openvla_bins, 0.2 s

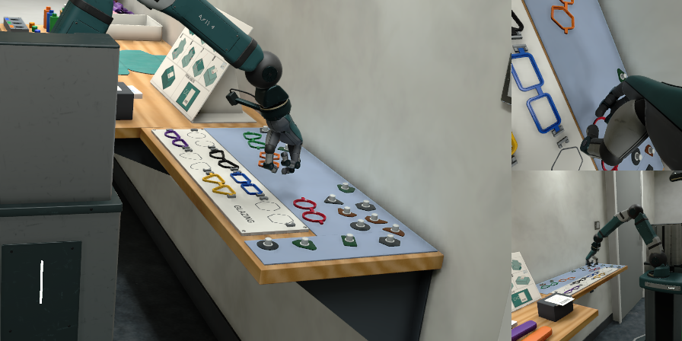R 50 11 1808, -16 99 2, 69 10 72, 8, tips 18 31 107, 18 64 108, 6 43 74. Base. Camera 653, 11 -94 -33

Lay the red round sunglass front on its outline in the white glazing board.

147 144 113 144 179 134 21 128 128 128 128 128 128 128 128 128 128 128 128
